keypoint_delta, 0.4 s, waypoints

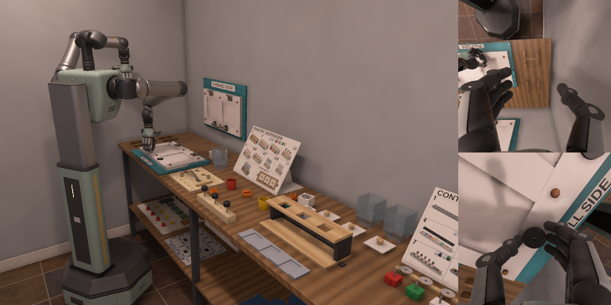R -531 736 2264, 2 100 -2, -37 -1 -93, 38, tips 0 -29 145, 23 24 147, 0 27 147, -23 24 147. L -733 347 2547, 0 100 -1, -45 1 90, 76, tips 0 48 145, 23 -46 147, 0 -46 146, -23 -46 147. Base. Camera 1619, 0 32 95, 100 0 0

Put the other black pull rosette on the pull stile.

R500503501494500485506500515t500503499i500500500m500496499r500499500 L500500500498500504503500496t500500500i500500500m500500500r500500500 B499500500
